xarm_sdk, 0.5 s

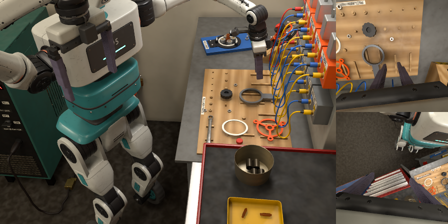R 330 -230 450, 0 0 -100, 0 100 0, 128. L 430 495 85, 10 7 -99, -58 81 0, 39. Base. Camera 944 -629 954, -51 55 -66, 77 63 -7
right.set_servo_cartesian([329.9, -230.2, 450.1, -179.9, 0.0, -180.0])
right.set_gripper_position(850)
left.set_servo_cartesian([430.0, 495.0, 85.0, -179.9, 7.3, -144.5])
left.set_gripper_position(257)
base.move(0.0, 0.0, 0.0)

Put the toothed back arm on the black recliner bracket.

right.set_servo_cartesian([329.9, -230.1, 450.1, -180.0, 0.0, -180.0])
left.set_servo_cartesian([493.8, 444.8, 53.8, -180.3, 9.9, -148.3])
